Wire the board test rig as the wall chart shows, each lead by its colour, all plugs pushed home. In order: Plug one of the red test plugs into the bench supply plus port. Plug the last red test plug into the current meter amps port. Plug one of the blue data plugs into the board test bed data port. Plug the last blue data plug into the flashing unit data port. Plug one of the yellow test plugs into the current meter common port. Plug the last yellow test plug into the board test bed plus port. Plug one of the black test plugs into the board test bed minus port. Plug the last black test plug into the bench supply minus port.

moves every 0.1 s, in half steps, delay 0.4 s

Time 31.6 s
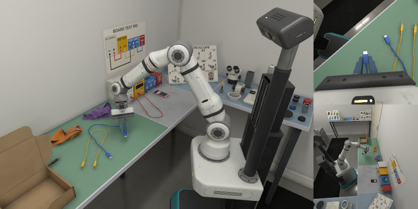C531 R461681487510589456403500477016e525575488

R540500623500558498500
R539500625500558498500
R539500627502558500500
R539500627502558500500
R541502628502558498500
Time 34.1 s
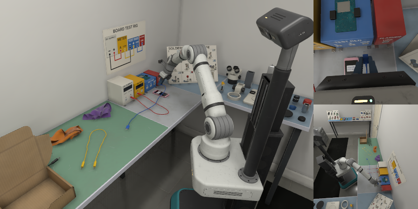C531 R508687642464589526559501581016e554595546

hold
hold
hold
R497500504
R493500507
R490502510
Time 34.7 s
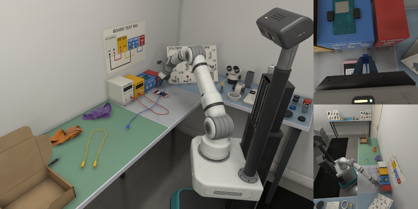C531 R506689643464589526559500581016e553597547

R488502512
R486500512
R486500510
R490500508
R493500507
hold
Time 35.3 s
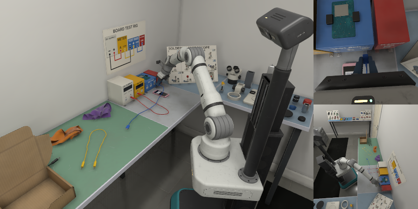C531 R504689645464589526559500581016e552600549

hold
R491500506
R486500510
R484502511
R481502513
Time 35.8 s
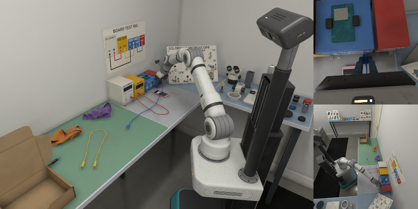C531 R502689646464590526559500581016e551602550

hold
R486502508
hold
hold
R495502503
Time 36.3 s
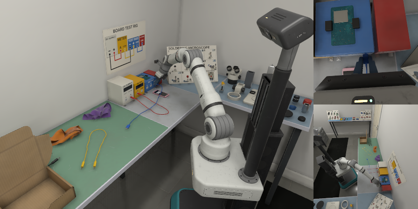C531 R501689647464590525559500581016e550603551

R502502498
R503502496502500500500
hold
hold
R502500498498500500517
R500500498
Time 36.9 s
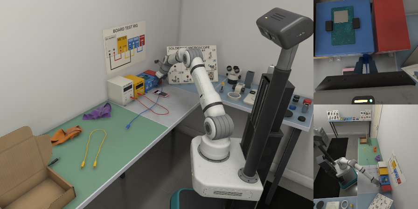C531 R501689647463589527559500581016e550602550

hold
R500500500
hold
hold
hold
hold
